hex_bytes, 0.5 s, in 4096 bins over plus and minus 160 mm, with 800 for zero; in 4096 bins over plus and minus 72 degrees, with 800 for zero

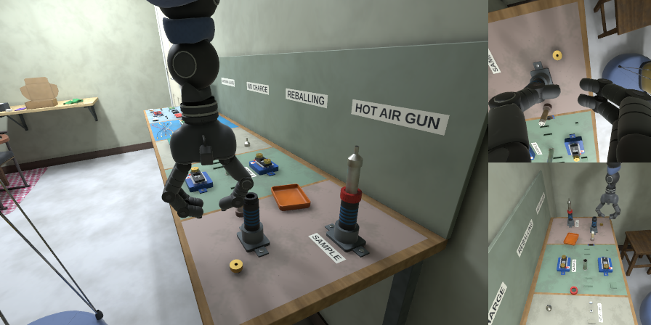R -79 271 409, -1 100 0, -99 -1 -15, 29, tips 0 -26 159, 15 25 160, -15 25 161. Base. Camera 383, -2 39 92, 100 6 0

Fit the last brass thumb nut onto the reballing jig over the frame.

A29669ABB808801718CE4800800800800800800800800800800800800
